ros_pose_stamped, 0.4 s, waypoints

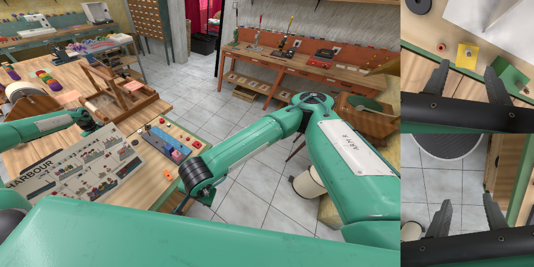R 262 41 227, 0 -1 -100, 29 96 -1, 46. L 531 641 105, -4 -17 -98, -97 23 0, 52. Base. Camera 132 14 754, 64 9 -76, 14 -99 0
right_pose: {position: {x: 0.2624, y: 0.0406, z: 0.2274}, orientation: {x: -0.149, y: -0.989, z: 0.004, w: 0.001}}
right_gripper: {position: 0.0456}
left_pose: {position: {x: 0.5310, y: 0.6414, z: 0.1051}, orientation: {x: 0.616, y: -0.782, z: 0.057, w: 0.070}}
left_gripper: {position: 0.0517}
base: {forward: 0.0000, left: 0.0000, turn_left: 0.000}

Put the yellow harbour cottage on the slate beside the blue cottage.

right_pose: {position: {x: 0.2625, y: 0.0405, z: 0.2273}, orientation: {x: -0.149, y: -0.989, z: 0.004, w: 0.002}}
left_pose: {position: {x: 0.5308, y: 0.6411, z: 0.0566}, orientation: {x: 0.617, y: -0.782, z: 0.056, w: 0.069}}
